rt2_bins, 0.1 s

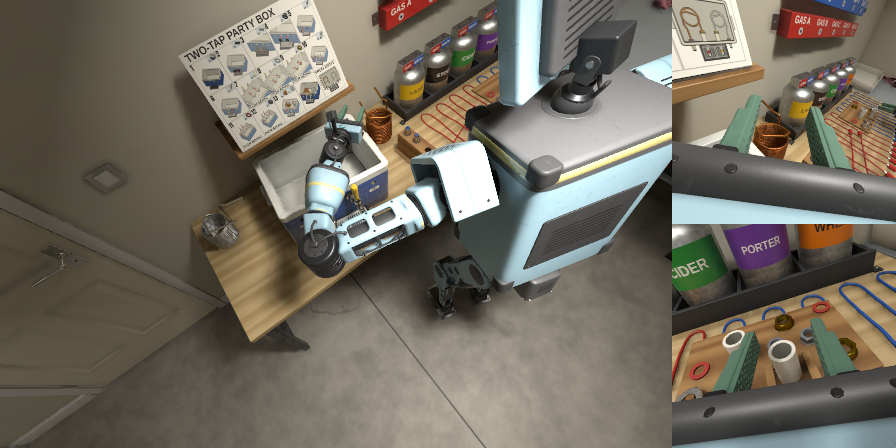R 582 -512 95, 96 11 -25, 11 -99 0, 53. L 454 337 363, 79 -60 -10, -61 -79 -2, 46. Base. Camera -308 542 1079, 48 -2 -87, -33 -93 -16

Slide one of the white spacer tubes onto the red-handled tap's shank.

0 131 131 120 128 128 129 142 128 128 128 128 128 128 148 128 128 128
